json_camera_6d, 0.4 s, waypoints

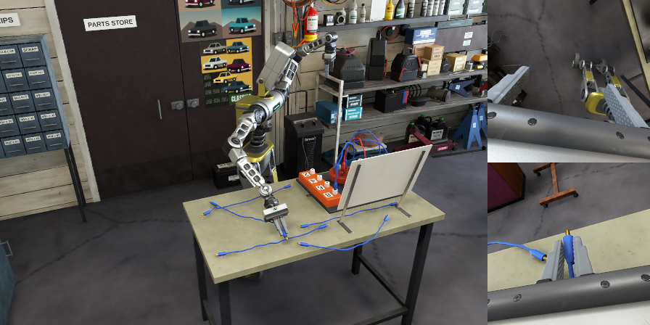R 177 309 1751, 35 85 -40, -93 28 -24, 15. L 534 -568 2475, 4 89 45, -42 42 -80, 110. Base. Camera 1151, -4 -89 -45
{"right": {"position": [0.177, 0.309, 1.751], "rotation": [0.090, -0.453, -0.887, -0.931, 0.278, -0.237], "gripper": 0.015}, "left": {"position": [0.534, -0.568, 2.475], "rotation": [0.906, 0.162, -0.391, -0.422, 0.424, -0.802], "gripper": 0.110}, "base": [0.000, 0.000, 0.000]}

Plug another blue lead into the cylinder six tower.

{"right": {"position": [0.188, 0.270, 1.757], "rotation": [0.025, -0.333, -0.943, -0.936, 0.322, -0.138], "gripper": 0.000}, "left": {"position": [0.534, -0.568, 2.475], "rotation": [0.906, 0.162, -0.392, -0.422, 0.423, -0.802], "gripper": 0.110}, "base": [0.000, 0.000, 0.000]}
